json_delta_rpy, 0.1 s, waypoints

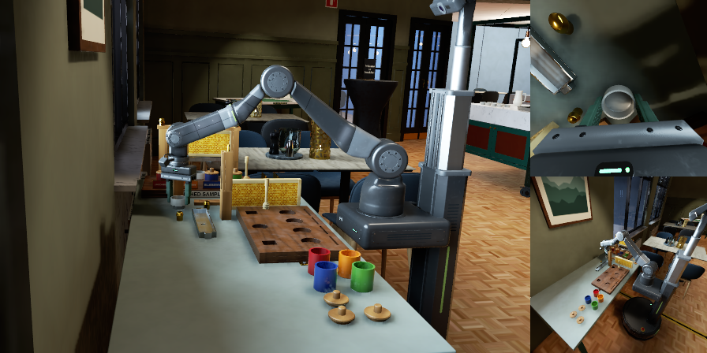R 716 -185 29, 0 0 -100, 85 -52 0, 55. Base. Camera 819 1559 503, -22 -95 -22, -98 21 4

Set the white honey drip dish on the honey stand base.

{"arm": {"position": {"x": -0.1, "y": -0.3, "z": 2.0}, "rotation": {"roll": 0.0, "pitch": -0.1, "yaw": -0.1}, "grip": 0.40}, "base": {"forward": -0.2, "left": -0.2, "turn_left": 0.0}}
